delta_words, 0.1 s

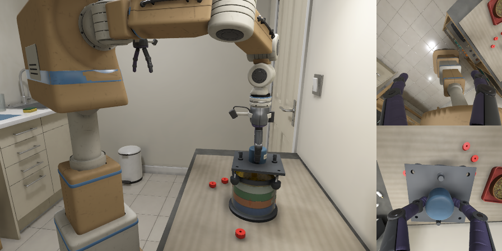R 205 269 669, 1 100 1, 25 -1 97, 44, tips 0 -30 146, 0 31 146. L -215 23 1125, 0 100 0, 65 0 -76, 126, tips 0 75 146, 0 -74 147. Base. Camera 467, 0 25 97, 100 2 0

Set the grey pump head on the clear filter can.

R left 4 down 3 away 1 close 15t500523493i500467489 L right 0 B500500500
